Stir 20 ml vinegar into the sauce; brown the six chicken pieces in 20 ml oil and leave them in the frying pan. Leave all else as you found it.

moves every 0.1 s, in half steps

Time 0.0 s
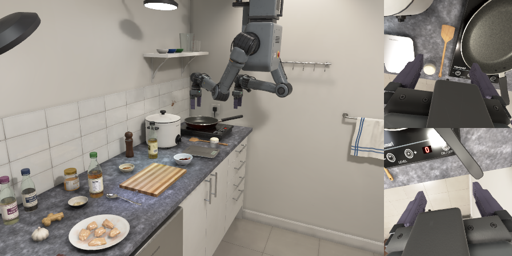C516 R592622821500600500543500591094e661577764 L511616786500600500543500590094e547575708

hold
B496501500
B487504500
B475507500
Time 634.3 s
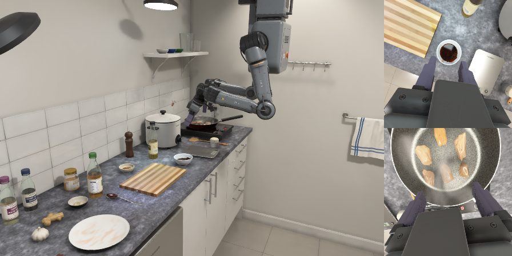C516 R533631825491599504542500591094e610584769 L497614667459591508520500598046e599584634

hold
hold
hold
hold
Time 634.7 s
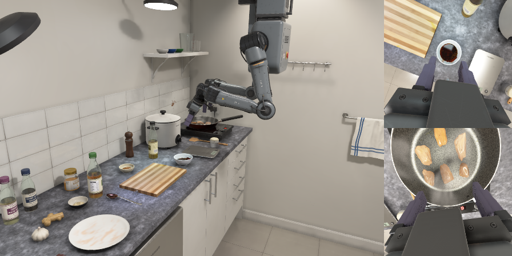C516 R533631825491599504542500591094e610584769 L497614667459591508520500598046e599584634

hold
hold
hold
hold
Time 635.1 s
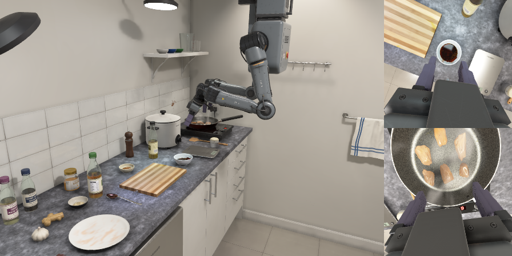C516 R533631825491599504542500591094e610584769 L497614667459591508520500598046e599584634

hold
hold
hold
hold
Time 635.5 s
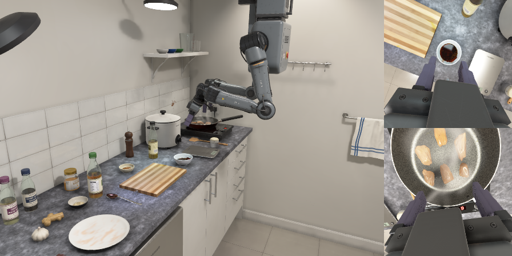C516 R533631825491599504542500591094e610584769 L497614667459591508520500598046e599584634

hold
hold
hold
hold
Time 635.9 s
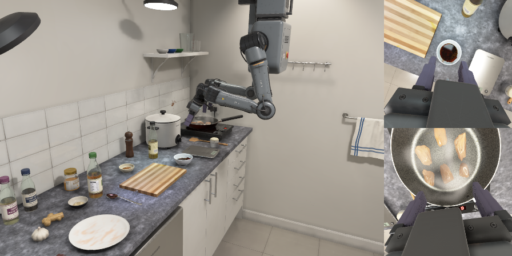C516 R533631825491599504542500591094e610584769 L497614667459591508520500598046e599584634

hold
hold
hold
hold
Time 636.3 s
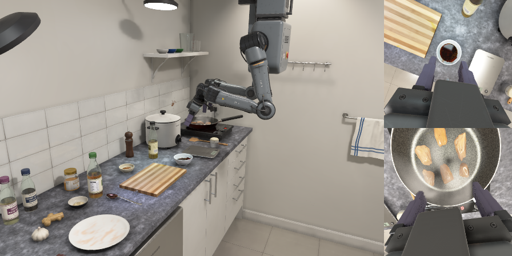C516 R533631825491599504542500591094e610584769 L497614667459591508520500598046e599584634

hold
hold
hold
hold
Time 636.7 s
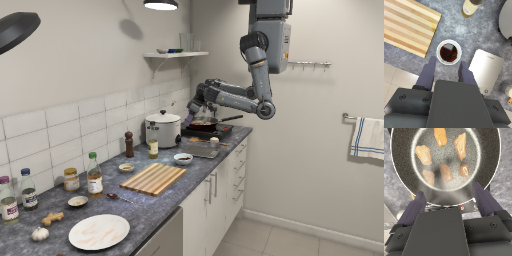C516 R533631825491599504542500591094e610584769 L497614667459591508520500598046e599584634

hold
hold
hold
hold
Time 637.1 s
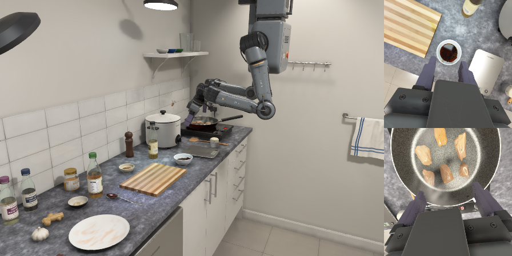C516 R533631825491599504542500591094e610584769 L497614667459591508520500598046e599584634

hold
hold
hold
hold
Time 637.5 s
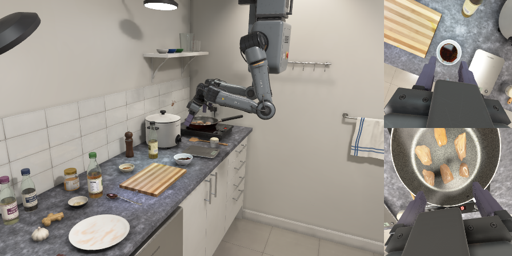C516 R533631825491599504542500591094e610584769 L497614667459591508520500598046e599584634

hold
hold
hold
hold
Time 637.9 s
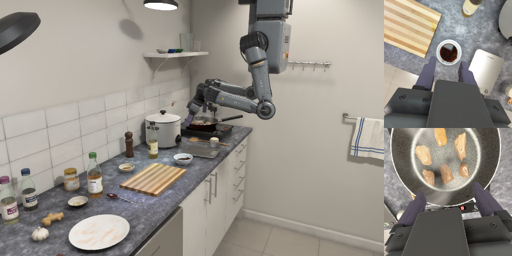C516 R533631825491599504542500591094e610584769 L497614667459591508520500598046e599584634

hold
hold
hold
hold
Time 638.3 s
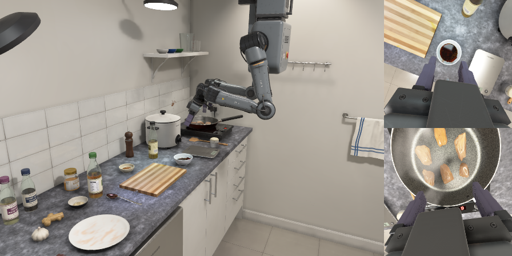C516 R533631825491599504542500591094e610584769 L497614667459591508520500598046e599584634

hold
hold
hold
hold
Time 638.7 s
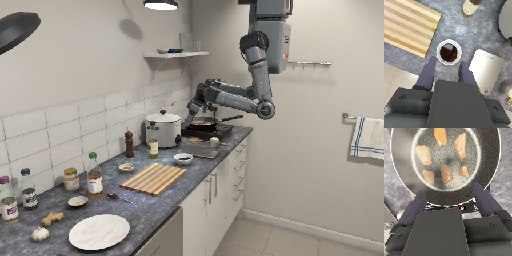C516 R533631825491599504542500591094e610584769 L497614667459591508520500598046e599584634

hold
hold
hold
hold
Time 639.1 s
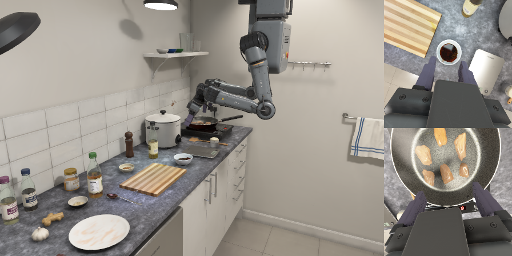C516 R533631825491599504542500591094e610584769 L497614667459591508520500598046e599584634

hold
hold
hold
hold
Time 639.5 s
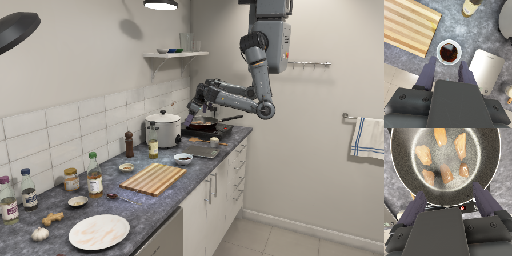C516 R533631825491599504542500591094e610584769 L497614667459591508520500598046e599584634

hold
hold
hold
hold
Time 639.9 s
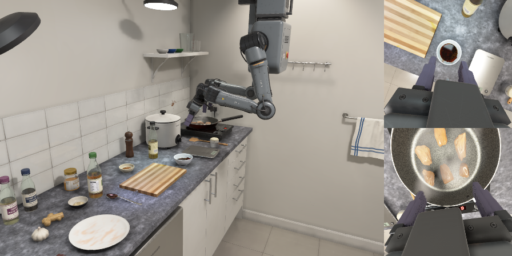C516 R533631825491599504542500591094e610584769 L497614667459591508520500598046e599584634

hold
hold
hold
hold
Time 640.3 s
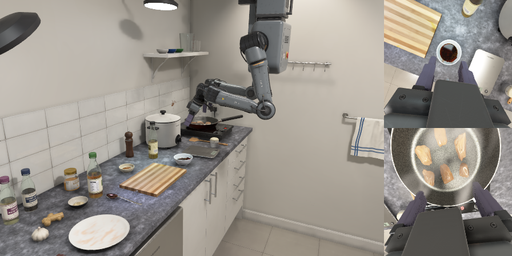C516 R533631825491599504542500591094e610584769 L497614667459591508520500598046e599584634

hold
hold
hold
hold
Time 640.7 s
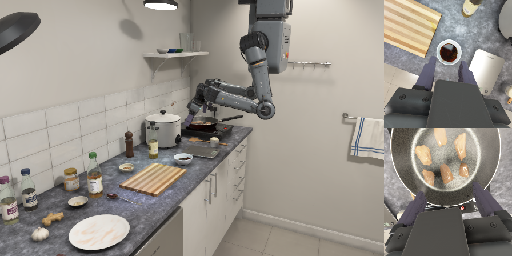C516 R533631825491599504542500591094e610584769 L497614667459591508520500598046e599584634

hold
hold
hold
hold
